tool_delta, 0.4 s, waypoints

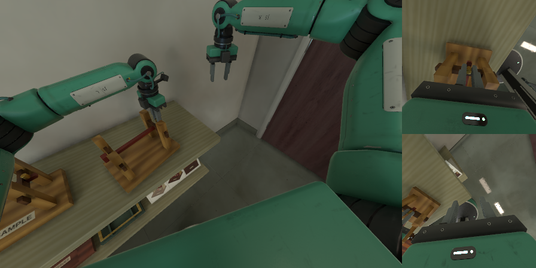R 80 273 579, 0 100 0, 97 0 26, 52. L -188 386 439, -1 100 -1, 78 0 -63, 13. Base. Camera 545, 0 74 67, 100 0 0

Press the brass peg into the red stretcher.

R500500500500500500500 L498499500500500500488 B500500500
